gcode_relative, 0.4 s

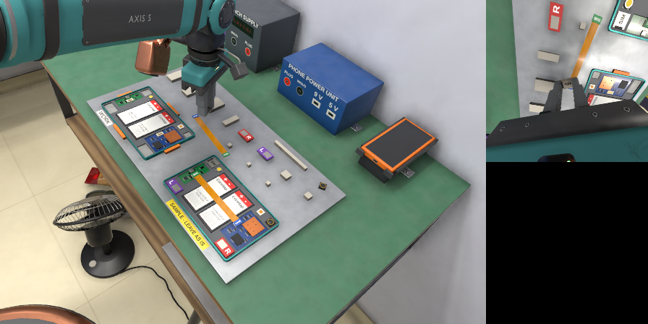R 596 387 50, 0 0 -100, -74 -67 0, 21. Camera 409 -185 561, 30 59 -75, 93 -37 8

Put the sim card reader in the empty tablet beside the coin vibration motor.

G91 G1 X-49.8 Y62.3 Z-0.6 A0.2 B0.2 C31.2 S18.5
